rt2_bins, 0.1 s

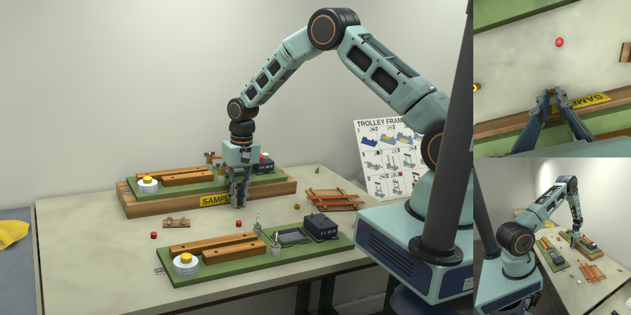R 556 212 25, 0 0 -100, 1 100 0, 15. Base. Camera -573 757 627, 85 -40 -35, -41 -91 4

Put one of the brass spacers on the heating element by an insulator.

0 128 128 133 128 128 128 239 128 128 128
